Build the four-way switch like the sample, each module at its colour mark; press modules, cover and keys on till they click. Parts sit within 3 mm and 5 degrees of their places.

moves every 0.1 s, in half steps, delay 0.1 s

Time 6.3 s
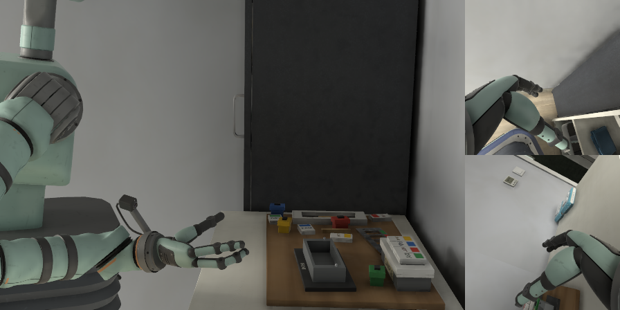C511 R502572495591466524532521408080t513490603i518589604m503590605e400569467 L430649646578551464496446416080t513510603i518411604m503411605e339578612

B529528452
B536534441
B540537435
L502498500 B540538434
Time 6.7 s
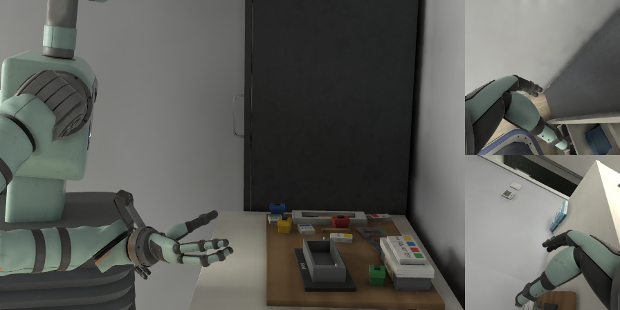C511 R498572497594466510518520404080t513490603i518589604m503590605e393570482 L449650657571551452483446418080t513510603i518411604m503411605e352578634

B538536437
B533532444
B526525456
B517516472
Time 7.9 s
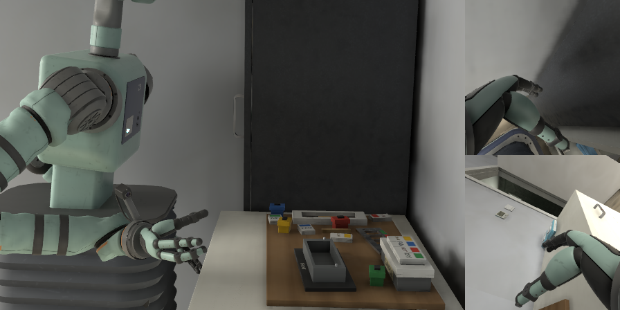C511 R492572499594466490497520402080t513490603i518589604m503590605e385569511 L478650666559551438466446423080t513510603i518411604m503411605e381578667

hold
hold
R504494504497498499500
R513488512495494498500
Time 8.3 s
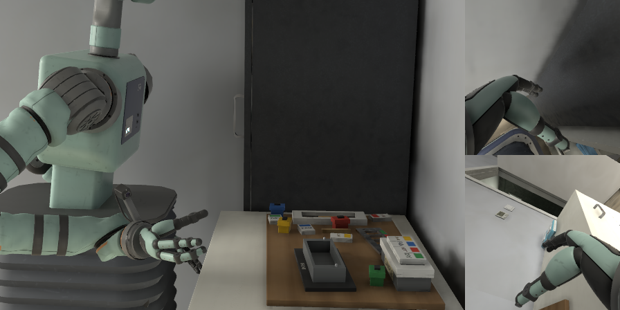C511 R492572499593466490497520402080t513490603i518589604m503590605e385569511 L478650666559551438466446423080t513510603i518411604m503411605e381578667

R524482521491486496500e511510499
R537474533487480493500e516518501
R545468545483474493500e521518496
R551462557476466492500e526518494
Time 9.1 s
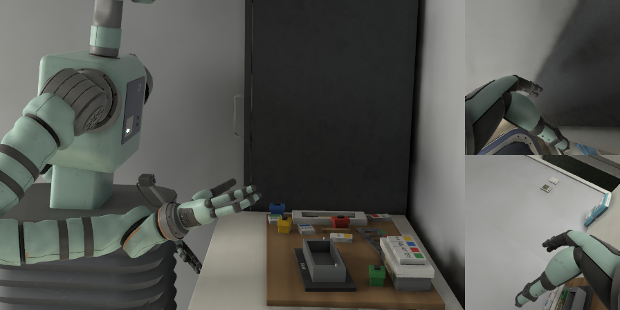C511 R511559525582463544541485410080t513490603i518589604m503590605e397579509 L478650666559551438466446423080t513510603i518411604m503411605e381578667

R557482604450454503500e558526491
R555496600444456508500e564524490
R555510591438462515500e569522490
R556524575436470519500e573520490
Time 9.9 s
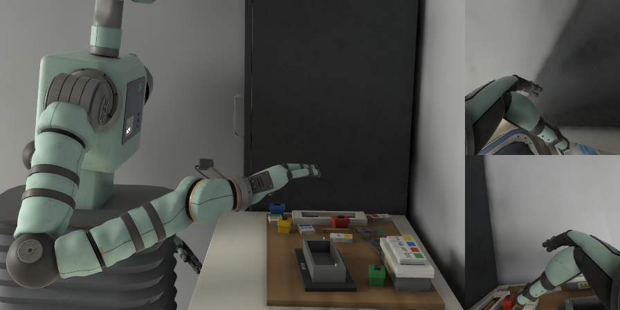C511 R536569554554543573581449470080t513490603i518589604m503590605e429588507 L478650666559551438466446423080t513510603i518411604m503411605e381578667

R569516445437532530500
R566500422440544528500e591498508
R559486412451552527500e594496517
R553482424472556528500e599498531
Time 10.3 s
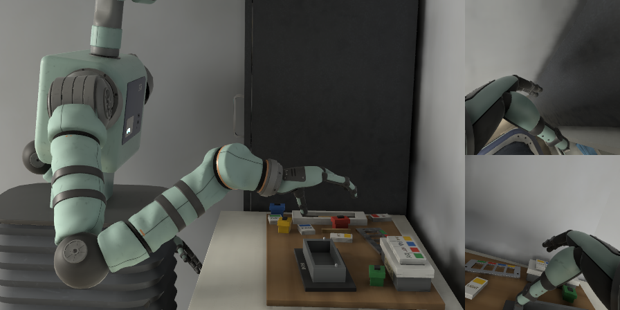C511 R549572540556575536583453469080t513490603i518589604m503590605e443588507 L478650666559551438466446423080t513510603i518411604m503411605e381578667

R553494458496554531500e607504556
R555514499516552537500
R554530531523548540500
R547534553521544541500
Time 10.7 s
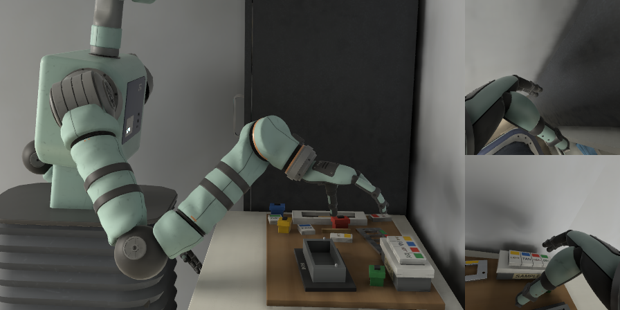C511 R562575534542589518573479435080t513490603i518589604m503590605e472588524 L478650666559552438466446423080t513510603i518411604m503411605e381578667

R537528564514540540500e593482612
R524514571506534538500e577472604
R513502574498528532500e563468598
R506490573493522526500e549466587
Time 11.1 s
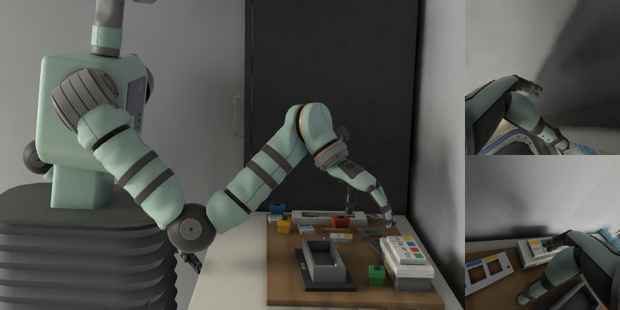C511 R568580546522596517557501418080t513490603i518589604m503590605e486585542 L478650666559551438466446423080t513510603i518411604m503411605e381578667

R502484566490516521500e538466575
R498480555488510517500e529470562
R498482544488508513500e521476550
R497484533490506507500e514480536
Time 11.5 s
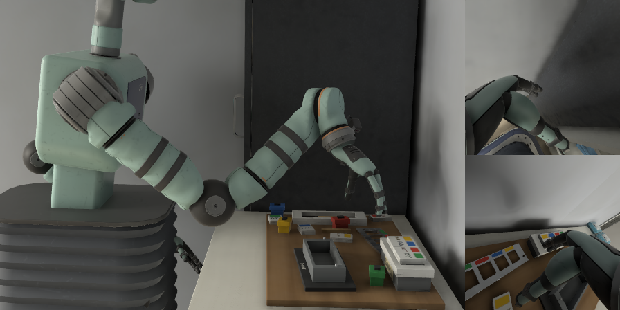C511 R568577560509599508548502412080t513490603i518589604m503590605e494578559 L478650666559551438466446423080t513510603i518411604m503411605e381578667

R497486521493502504500
R496492511
hold
hold
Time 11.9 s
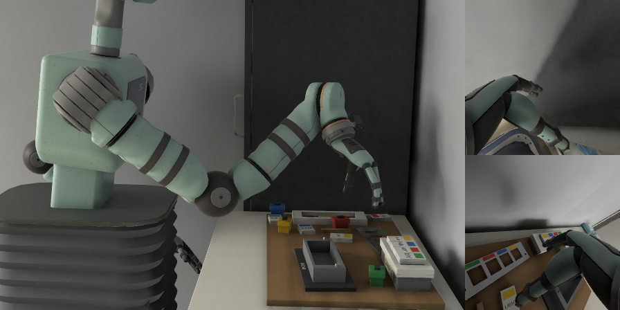C511 R567576564506600503546500411080t513490603i518589604m503590605e496575564 L478650666559551438466446423080t513510603i518411604m503411605e381578667

hold
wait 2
R496496497
R495496498
hold
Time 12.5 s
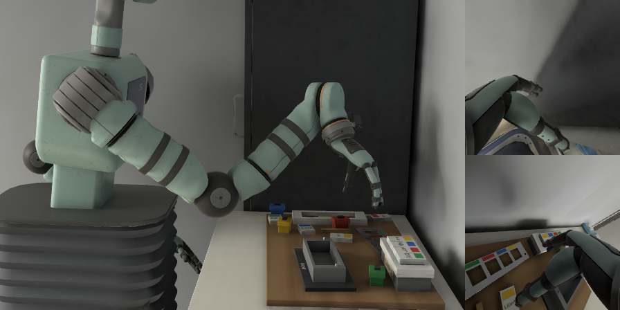C511 R567576563507600503546500411080t513490603i518589604m503590605e496575564 L478650666559551438466446423080t513510603i518411604m503411605e381578667

R497496499
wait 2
Rm500497500
Ri498500500m500480498
Ri496500500m500457483
Ri496500500m501453463
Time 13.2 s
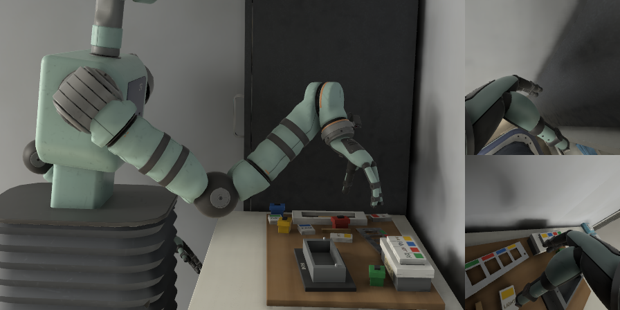C511 R567575563507600503546500411080t513490603i517589604m503584605e496575564 L478650666559551438466446423080t513510603i518411604m503411605e381578667

Ri497500500m502470463
Rm502488476
hold
Rm500499495
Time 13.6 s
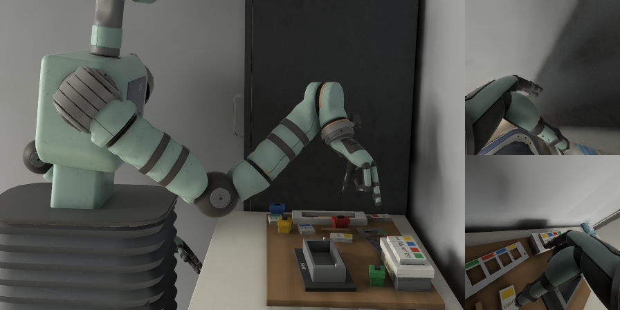C511 R567575563507600503546500411061t513489603i513589604m505538567e496575564 L478650666559551438466446423080t513510603i518411604m503411605e381578667

Rt500501500i500499500
R502498499500506500500t500507501i500493501
R509498500500512500500t500510499i500489496
R516502501500518500500t500512494i500485489
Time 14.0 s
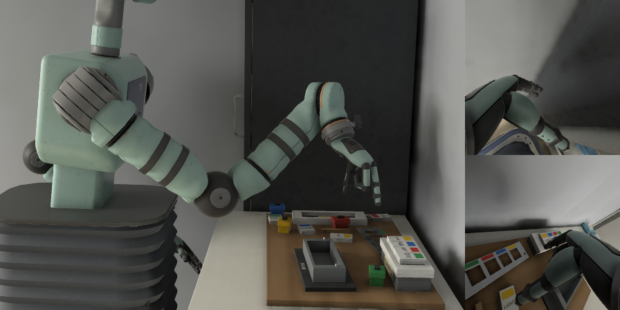C511 R568576563506600503543500410054t513494604i513584605m505537562e497574565 L478650666559551438466446423080t513510603i518411604m503411605e381578667

R519510502500522500500t500513488i500487487
R522518500500526500500t500510488i500496493e517476503
R524526499500530500500t500504493i500497496e521472501
R527532500500530500500t500503497i500500499
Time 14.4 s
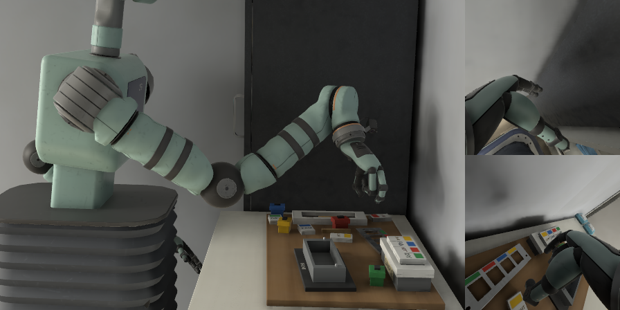C511 R572578563506600502529500404033t513508594i513569593m505537562e499570566 L478650666559551438466446423080t513510603i518411604m503411605e381578667

R525536501500530500500t500507500i501492497m500500499
R521536501501524497500t500501499i500499500m501500500
R513536500501518497500t500505499i500495499m500500499
R506528499500510500500t500498499i499503501m500500501
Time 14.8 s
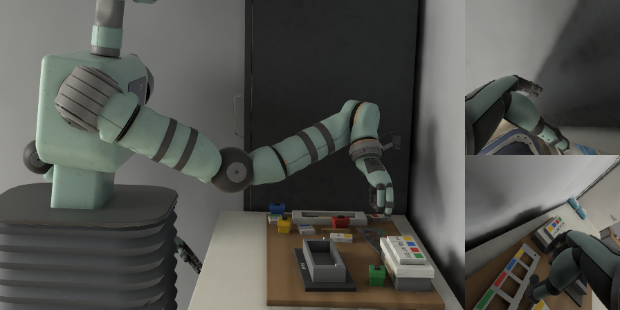C511 R578587564506600500508500400025t513513592i514565591m505537562e504563568 L478650666559551438466446423080t513510603i518411604m503411605e381578667

R502516499500504500500
R499506498i500503500
hold
hold
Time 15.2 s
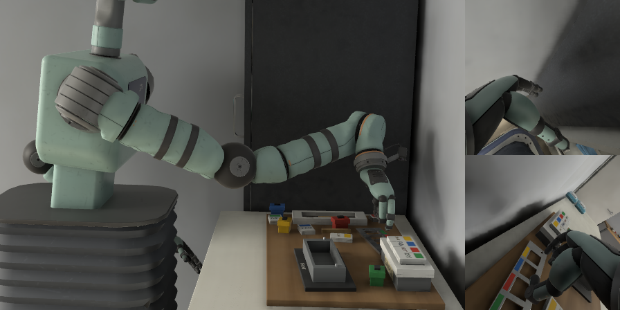C511 R579592563506600500502500400028t513511591i513568592m505537563e504562567 L478650666559551438466446423080t513510603i518411604m503411605e381578667

R498504501
R498510501
R497512499
R497514499
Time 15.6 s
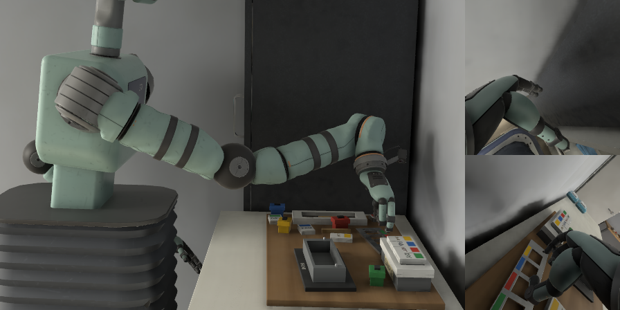C511 R579593563506600500502500400029t513511591i513568591m505537563e504562567 L478650666559551438466446423080t513510603i518411604m503411605e381578667

R497520499
R496524500
R496522502
R498518501
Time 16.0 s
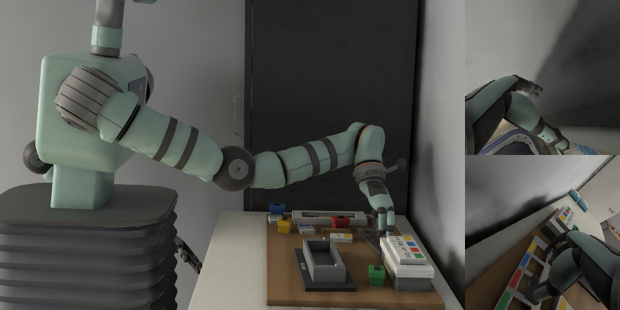C511 R579598563506600500502500400029t513511591i513568591m505537563e504563567 L478650666559551438466446423080t513510603i518411604m503411605e381578667

R499512498
R497506499
R497502499
hold
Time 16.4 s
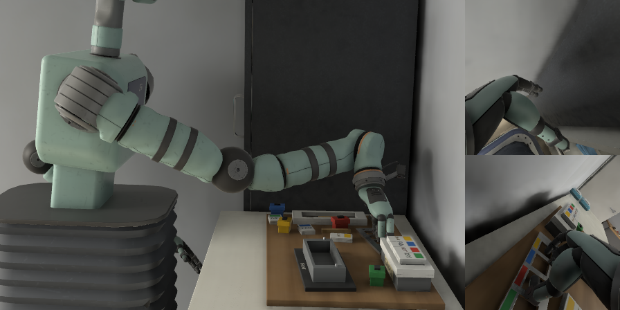C511 R579601564506600500503500400029t513511591i513568591m505537563e504564566 L478650666559551438466446423080t513510603i518411604m503411605e381578667

hold
Rt500505500i500495500
hold
Ri500495500
Rt501504500i501495500
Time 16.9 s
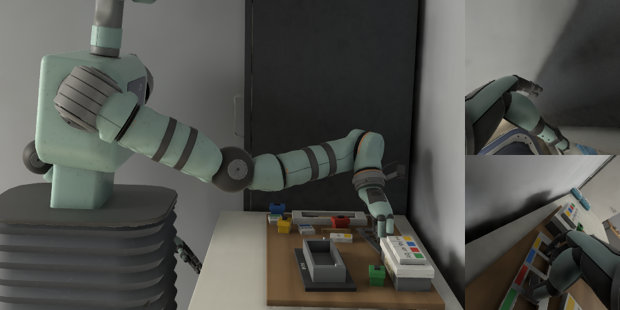C511 R579601564506600500503500400024t513513591i513564591m505537563e504563566 L478650666559551438466446423080t513510603i518411604m503411605e381578667

Ri501495500
Ri500500501
Rt500501500i500498500m500500499
Rt500508498i501492497m500500497
Rt501514496i502486494
Rt501515496i503485494m500500497
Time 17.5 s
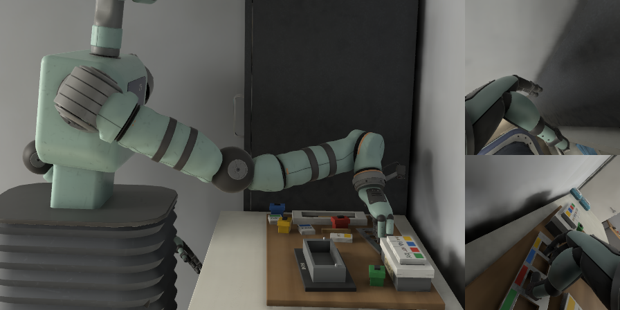C511 R579601564506600500503500400020t513516590i514561591m505537560e504563566 L478650666559551438466446423080t513510603i518411604m503411605e381578667

Rt501516495i503483493m500500497
hold
Rm500500497
Rt501516495
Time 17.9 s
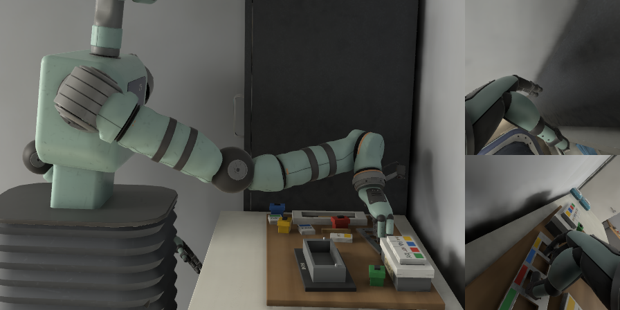C511 R579601564506600500503500400020t514516590i514561591m505537558e504563566 L478650666559551438466446423080t513510603i518411604m503411605e381578667

hold
Rm500500498
hold
R497492499
R497478499m500501498
R493460495500488500500
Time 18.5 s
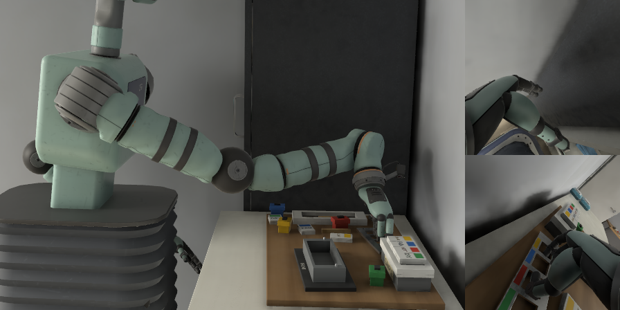C511 R579600563506600500503500400020t514516591i514560591m505537554e504564567 L478650666559551438466446423080t513510603i518411604m503411605e381578667

R486446489502468499500e482536469
R479448481500452500500
R475460477500444500500
R474472475500440500500
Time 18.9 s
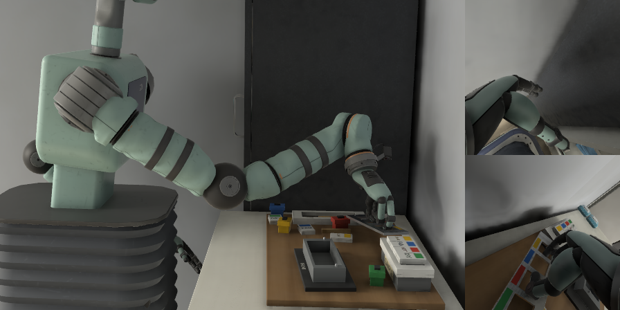C511 R576591561506600502529500404020t514516591i514560591m505538553e500570561 L478650666559551438466446423080t513510603i518411604m503411605e381578667

R475478477500440500500
R475484477500440500500e471522416
R475488477500438500500
R475490477500438500500
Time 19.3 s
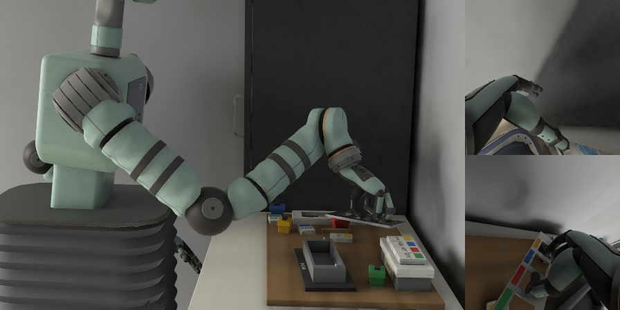C511 R570587555505600505573499432020t514516591i514560591m505538553e491579540 L478650666559551438466446423080t513510603i518411604m503411605e381578667

R475490477501438502500
R475492477501440502500
R477494476503440501500
R478494478503438501500
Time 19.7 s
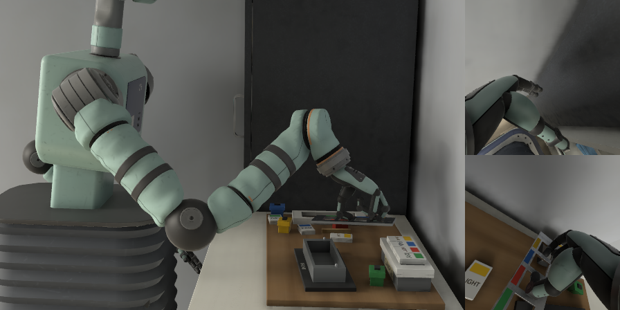C511 R565586551502600506594500466020t514516591i514560591m505538553e486579528 L478650666559551438466446423080t513510603i518411604m503411605e381578667

R476496479502438499500
R475496477502440499500
R477496476501440502500
R477498476501440502500
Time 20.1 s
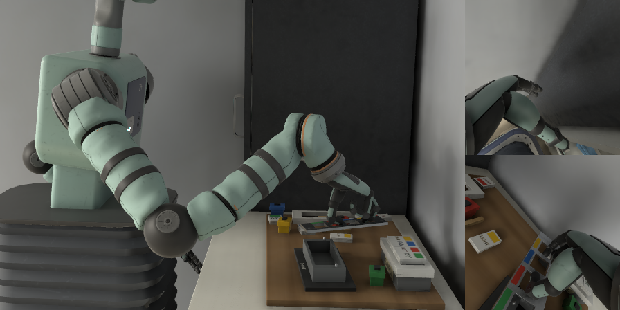C511 R559586546499600506599500513020t514516591i514560591m505538553e479578516 L478650666559551438466446423080t513510603i518411604m503411605e381578667

R478498478502440499500
R476498479502438499500
R474498480500438500500e497488486
R476500479500440500500e504488489
